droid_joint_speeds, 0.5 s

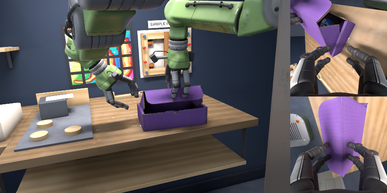R joints -28 -14 77 37 27 -107 63, 524 0 133, 23 -1 -97, 97 -4 23, 45, tips 19 -30 146, 18 30 146, -18 30 146, -18 -31 146. L joints 13 5 55 27 70 -106 -50, 592 161 100, 14 -58 -80, -32 74 -59, 39, tips 19 29 147, 18 -26 146, -18 -30 146, -18 30 147. Torso joints 806. Base. Camera -193 231 320, 95 -16 -26, -18 -98 -6

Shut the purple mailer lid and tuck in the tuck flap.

[0.00, 0.02, -0.03, 0.02, 0.01, -0.01, 0.00, 0.65, 0.000, 0.000, 0.000, 0.000, 0.000, 0.000, 0.000, 0.000, 0.000, 0.000, 0.000, 0.000, 0.06, 0.68, -0.84, -0.33, 0.29, -0.12, -0.93, 0.65, 0.000, 0.000, 0.000, 0.000, -0.007, 0.002, 0.000, 0.000, 0.000, 0.000, 0.000, 0.000, 0.000, 0.000, 0.000, 0.000]
